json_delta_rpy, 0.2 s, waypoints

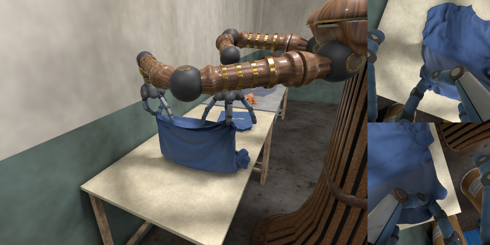R 432 144 1120, 0 0 -100, -33 94 0, 0, tips 0 -10 175, 116 0 177, 1 9 173, -116 0 177. L 813 142 1119, 0 -18 -98, -35 -92 17, 0, tips 0 10 175, 116 0 176, 0 -9 173, -115 0 177. Base. Camera 219 1002 1492, 42 -82 -39, -90 -43 -6

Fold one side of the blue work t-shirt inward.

{"right": {"position": {"x": -0.8, "y": -9.3, "z": 12.4}, "thumb": {"thumb_x": 0.0, "thumb_y": 16.7, "thumb_z": -11.1}, "index": {"index_x": 0.5, "index_y": 0.0, "index_z": -0.4}, "middle": {"middle_x": -0.7, "middle_y": -23.9, "middle_z": -18.1}, "ring": {"ring_x": 0.4, "ring_y": 0.0, "ring_z": 0.3}}, "left": {"position": {"x": 0.4, "y": -9.4, "z": 12.5}, "rotation": {"roll": -0.6, "pitch": -0.2, "yaw": 0.0}, "thumb": {"thumb_x": 0.0, "thumb_y": -17.7, "thumb_z": -12.1}, "index": {"index_x": -0.1, "index_y": 0.0, "index_z": -0.3}, "middle": {"middle_x": -0.5, "middle_y": 24.0, "middle_z": -18.3}, "ring": {"ring_x": -1.6, "ring_y": 0.0, "ring_z": -0.9}}, "base": {"forward": 0.0, "left": 0.4, "turn_left": 0.0}}
